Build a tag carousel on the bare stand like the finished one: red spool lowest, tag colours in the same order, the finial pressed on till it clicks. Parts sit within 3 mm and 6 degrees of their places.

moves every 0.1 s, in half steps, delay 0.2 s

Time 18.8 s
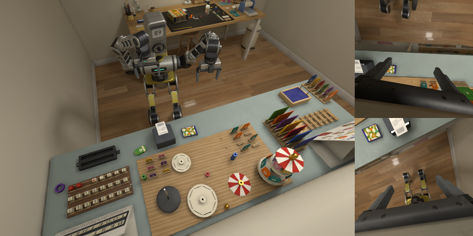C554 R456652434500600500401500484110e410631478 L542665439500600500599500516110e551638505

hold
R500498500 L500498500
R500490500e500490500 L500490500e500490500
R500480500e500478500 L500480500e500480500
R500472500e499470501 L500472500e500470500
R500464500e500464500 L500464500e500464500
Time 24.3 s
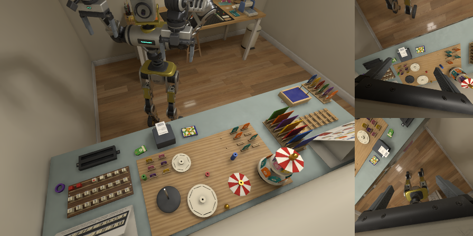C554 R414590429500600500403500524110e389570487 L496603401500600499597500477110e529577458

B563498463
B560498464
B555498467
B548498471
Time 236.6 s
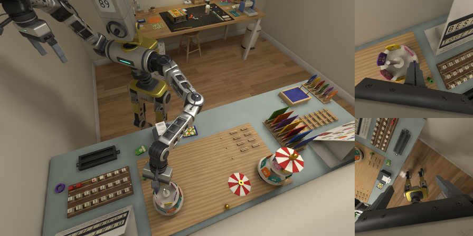C554 R377590391500600500410500544110e367570453 L475683287488590459404500527001e516641372

hold
L499506499
L500510497500502500500
L501506501500512500500
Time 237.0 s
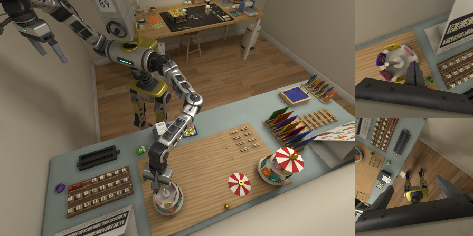C554 R377590391500600500410500544110e367570453 L475684287489591459404500527001e516641372

L503500508500524500500
L506498514500540500500
L507500515500550500500
L506500514501546501500
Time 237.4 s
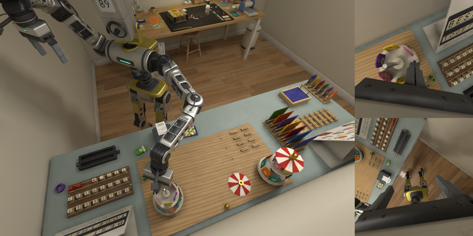C554 R377590391500600500410500544110e367570453 L475685287485591461407500536001e517641373

L506500511501534501500
L504498504500518500500
L501500501
hold
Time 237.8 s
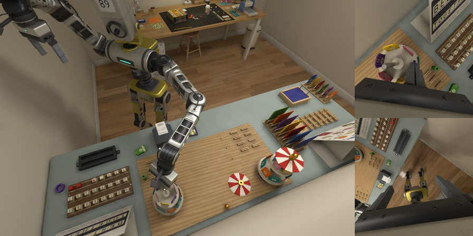C554 R377590391500600500410500544110e367570453 L476685290472591468424500565001e519642374

hold
hold
L500500500500500500519
hold
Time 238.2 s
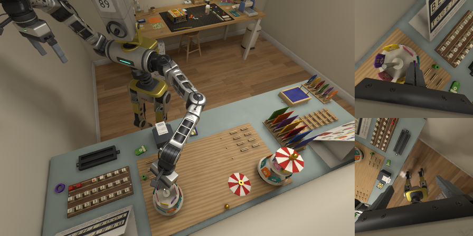C554 R377590391500600500410500544110e367570453 L476685290472591468425500566001e519642374

hold
hold
L500498500
L500486500
L500470500
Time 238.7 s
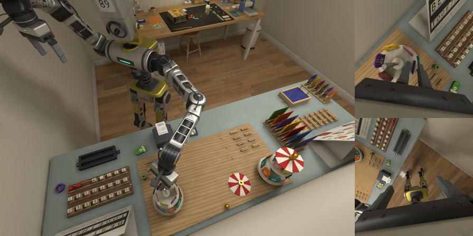C554 R377590391500600500410500544110e367570453 L476685290472591468425500566020e519642374

L496442504497506503500
L489426509493514507520
L466446523490520510500
L444486538489524511500
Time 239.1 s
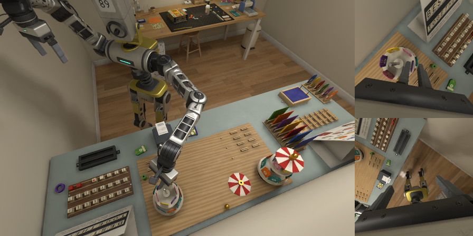C554 R377590391500600500410500544110e367570453 L476676291470590468427500568020e520640374

L438540540489526514500
L444584538489528517500
L448606536489528517500
L451612536490526516500
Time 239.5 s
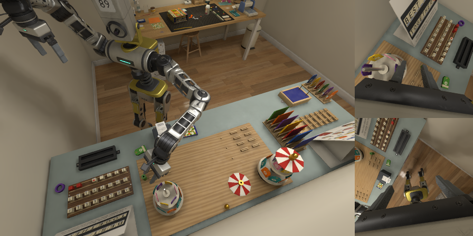C554 R377590391500600500410500544110e367570453 L463680299453582468443500582040e526643379

L452612535492526517500e500534506
L454606533492526517500e493540504
L465582525493520513500e489542503
L478556517497512509500e490530502
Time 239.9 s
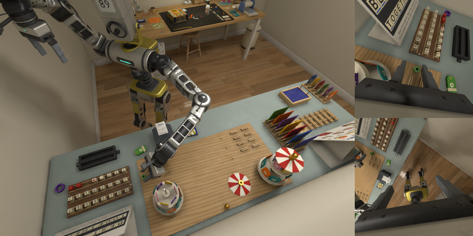C554 R377590391500600500410500544110e367570453 L454701306440575472458500591040e527649381

L490526507499506504500
hold
L500500500
hold
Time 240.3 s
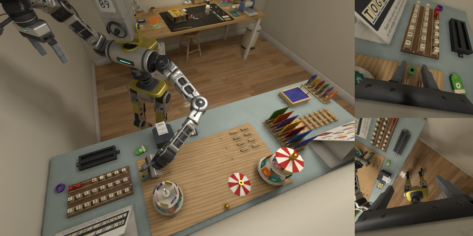C554 R377590391500600500410500544110e367570453 L449711309433571476466500594040e525656381

hold
L500508500
L500516500
L500526500
L500532500
L500526500
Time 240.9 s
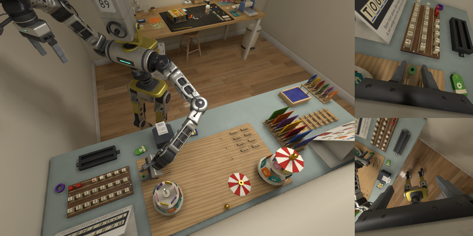C554 R377590391500600500410500544110e367570453 L449713309434571476466500594040e524657381

L501516499
L500508500
hold
L500500500
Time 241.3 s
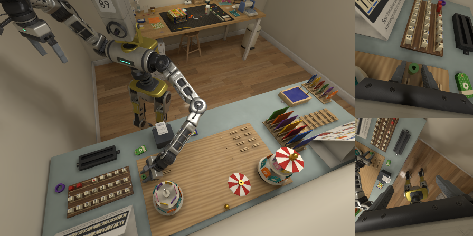C554 R377590391500600500410500544110e367570453 L449718309433571476466500594040e523659381

L500500500500500500460
hold
hold
hold
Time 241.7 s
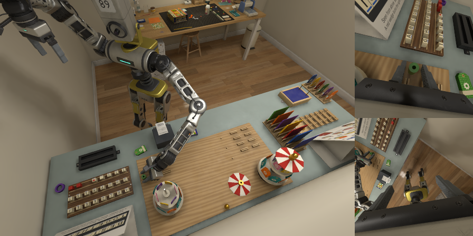C554 R377590391500600500410500544110e367570453 L449719309433571476466500594026e523659381

hold
L500498500
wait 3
L501488499
L501468496
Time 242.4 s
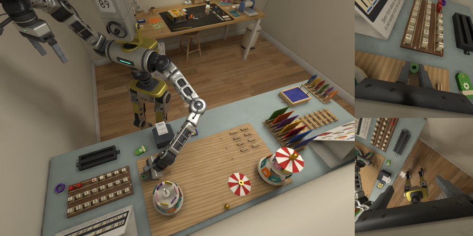C554 R377590391500600500410500544110e367570453 L449719309433571476466500594023e523659381

L507436487500496500500
L512408479500492500500
L517388471500490500500
L521382467501490499500
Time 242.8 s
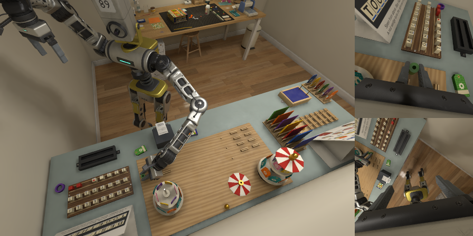C554 R377590391500600500410500544110e367570453 L450711308434571475465500594023e525656381

L521378464501488501500
L521378464501488501500
L521378464500488500500
L522380463499488499500
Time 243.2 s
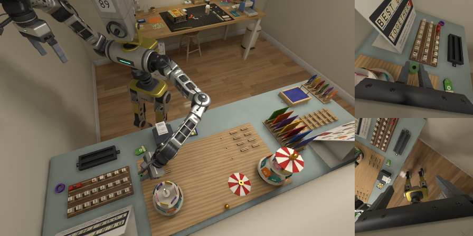C554 R377590391500600500410500544110e367570453 L455683300436571469456500590023e526646379

L528390460500488500500
L538406456500488500500
L566440452500486500500
L591476452500486500500
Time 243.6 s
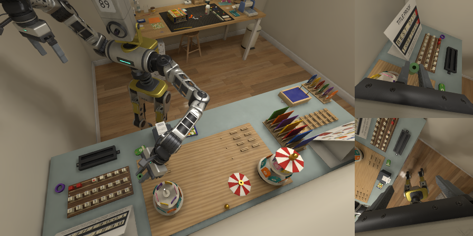C554 R377590391500600500410500544110e367570453 L461657292439571464448499586023e520638374

L596504465499488499500
L582518482499490499500
L549522492
L518518498500498500500
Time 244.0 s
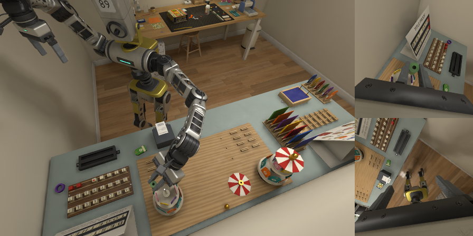C554 R378590391500600500410500544110e367570453 L479653283443571458441500581023e521637375

L503512500
hold
hold
hold
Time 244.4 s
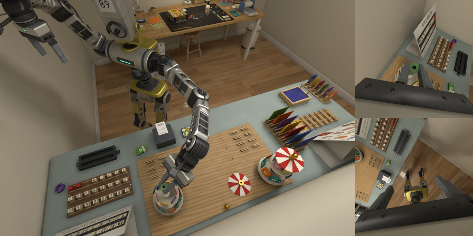C554 R377590391500600500410500544110e367570453 L484656283444571457439500579023e522637375

L497502500
L497506500
L500510500
L500512500
L500510500
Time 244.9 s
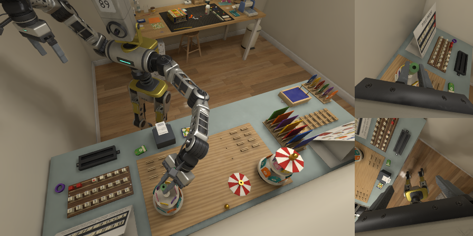C554 R377590391500600500410500544110e367570453 L483657283444571457439500579023e522638375

L500506500
hold
hold
L500512500
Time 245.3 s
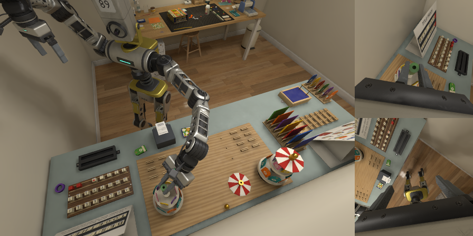C554 R377590391500600500410500544110e367570453 L483659283444571457439500579023e522639376

L500530500
L500558500e511516511
L500578500e513518513
L499576501e509520508
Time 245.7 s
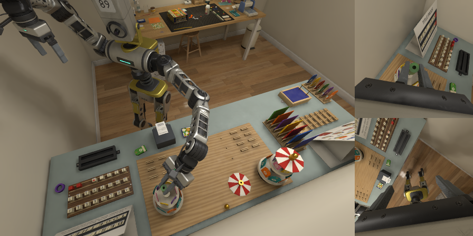C554 R377590391500600500410500544110e367570453 L483662283444571457439500579023e523640376

L499560501e503522506
L500536500
L499516499500500500500
L499504499
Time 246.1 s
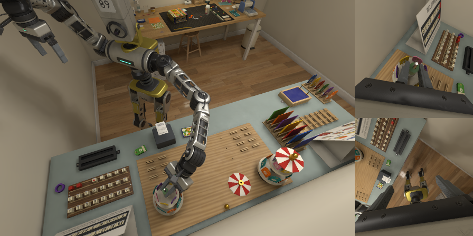C554 R378590391500600500410500544110e367570453 L483678283444571457439500579023e524645378

hold
hold
L499500501500500500518
hold
hold
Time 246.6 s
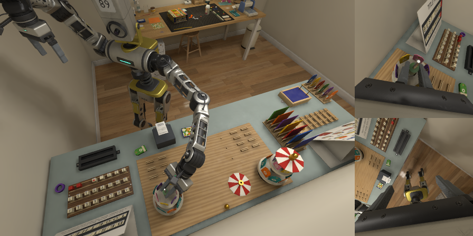C554 R377590391500600500410500544110e367570453 L483680283444571457439500579023e524645378

hold
L506496503
L511488508
L528478514500496500500
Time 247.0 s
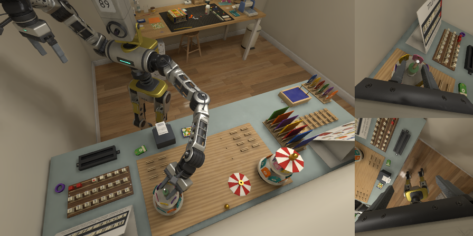C554 R377590391500600500410500544110e367570453 L483679283444571457439500579041e524645378

L550472518500490500500
L577476513500482500500
L600488500500470500500
L613500490500462500500
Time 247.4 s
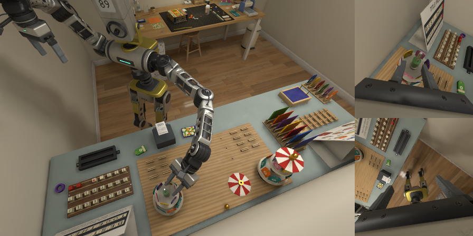C554 R377590391500600500410500544110e367570453 L494674286447571453433500574041e532642384

L616508487500458500500
L613522496500456500500
L610542513500456500500
L606556523500458500500
